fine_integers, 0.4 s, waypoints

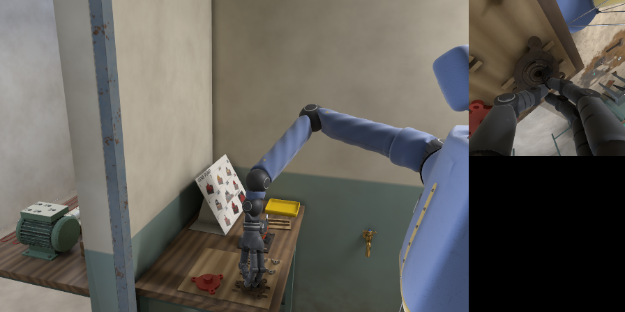R 648 -24 61, -13 41 -90, -76 54 35, 0, tips 0 -9 176, 15 10 177, -15 6 177. Base. Camera 295 1045 882, 35 -89 -30, -93 -37 1
64752,-2434,6057,-13066,27019,6710,0,0,-853,17580,1517,979,17748,-1517,630,17683,0,0,0

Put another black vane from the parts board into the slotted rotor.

64758,-2451,8491,-13067,27021,6709,0,0,-642,17477,1517,582,17671,-1517,462,17638,4,0,-3
